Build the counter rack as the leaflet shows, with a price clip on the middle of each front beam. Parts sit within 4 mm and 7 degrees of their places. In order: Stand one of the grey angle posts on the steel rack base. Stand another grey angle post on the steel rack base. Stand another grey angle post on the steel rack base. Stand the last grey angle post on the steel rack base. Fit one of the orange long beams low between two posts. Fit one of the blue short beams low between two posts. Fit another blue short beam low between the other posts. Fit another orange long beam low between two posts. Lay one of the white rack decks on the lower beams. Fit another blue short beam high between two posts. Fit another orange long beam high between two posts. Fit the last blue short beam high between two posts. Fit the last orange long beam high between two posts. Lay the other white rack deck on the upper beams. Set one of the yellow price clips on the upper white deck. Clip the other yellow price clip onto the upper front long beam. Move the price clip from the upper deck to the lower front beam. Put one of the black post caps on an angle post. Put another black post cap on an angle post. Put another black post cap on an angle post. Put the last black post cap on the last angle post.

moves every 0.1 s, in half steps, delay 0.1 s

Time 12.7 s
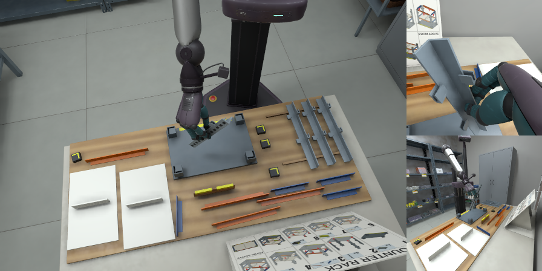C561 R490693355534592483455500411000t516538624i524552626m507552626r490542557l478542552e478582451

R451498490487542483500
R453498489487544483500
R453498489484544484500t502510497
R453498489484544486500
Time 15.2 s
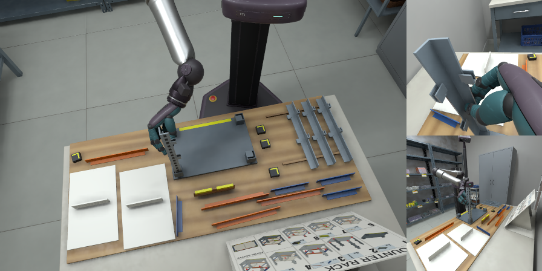C561 R461699346515566427402501481000t516538624i524552626m507552626r490542557l478542552e448635466

R502502501
hold
hold
hold
hold
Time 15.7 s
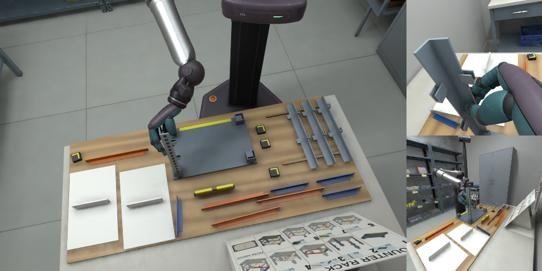C561 R461699346514566426402500482000t516538624i524552626m507552626r490542557l478542552e448636466

hold
R503496503
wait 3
R502506501
R502512501
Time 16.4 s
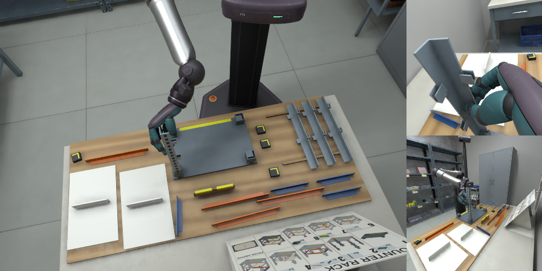C561 R461699346514566426402500482000t516538624i524552626m507552626r490542557l478542552e448636466

R502512501
hold
hold
hold
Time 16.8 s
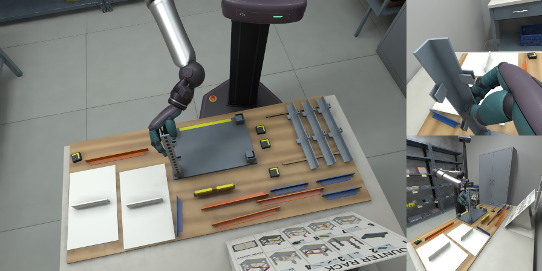C561 R461701346514566426402500482000t516538624i524552626m507552626r490542557l478542552e448637466

R503514503
R504528501
R502538501
R502534501
R501522503
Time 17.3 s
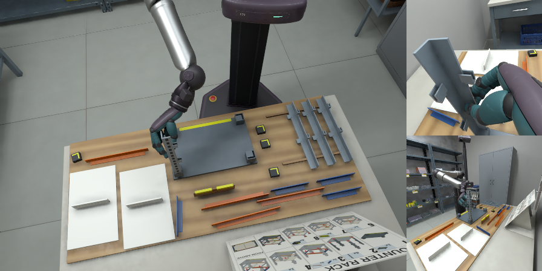C561 R462705345514566426402500482000t516538624i524552626m507552626r490542557l478542552e448640465

hold
hold
hold
hold
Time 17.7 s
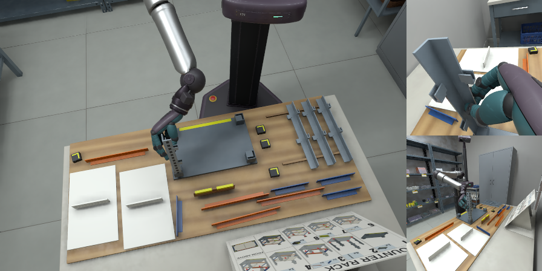C561 R462708346514566426402500482000t516538624i524552626m507553626r490542557l478542552e448642465

Rt501505498i499498499m500498499
Rt499500500i500499500m500499500
Rt500498500i500502500m500502500
Rt500496500i500504500m500504500
Rt500492499i501510499m500511499r500500502l500499501
Ri500510500m500509500r500500504l500498503
Rt499497500i499506500r500499503l500499503
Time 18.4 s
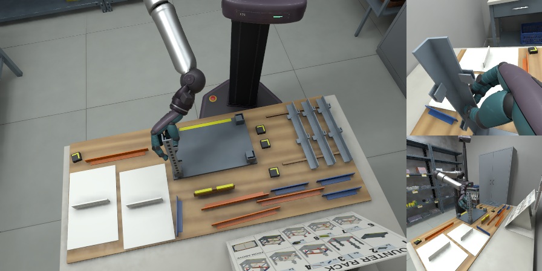C561 R462708346514566426402500482015t516531624i525561625m507562625r490542559l478541553e448642465

Rm499501500r500497504l501499505
R500486513r500498504
R495468534l501499504e492476535
R492440548r500500502l500500502e492456548
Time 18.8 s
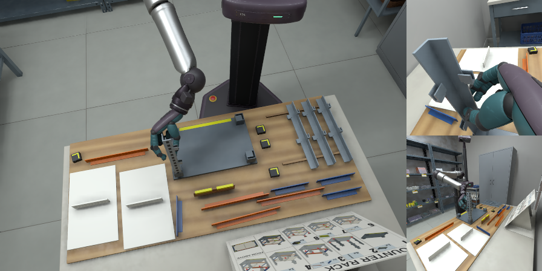C561 R461707346514566426402500481017t515531624i524563625m506563625r490539563l479540557e448642465

R492416548r500500502e495436551
R496396532l500500501e501420542
R499386516r500501501e510408527
R503378505e513408523
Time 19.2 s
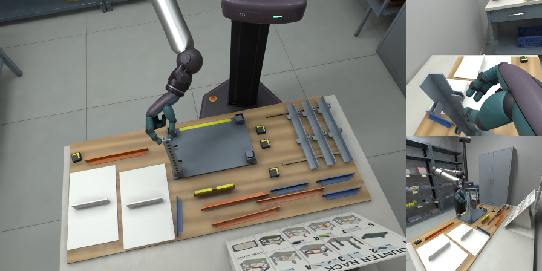C561 R460692354514566426402500482017t515531624i524562625m506563625r490540565l478539559e447632474

R503376503e521406520
R503382503e523414518
R501396503e524426516
R501424503e519446513
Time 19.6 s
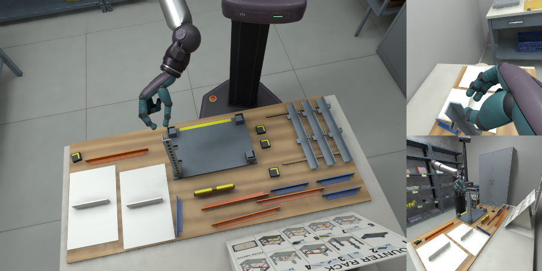C561 R460670354514566426402500482017t515531624i524562625m506563625r490540566l479539560e451612478

R502456501e511472506
Re504490501
R502494501500500500500
hold
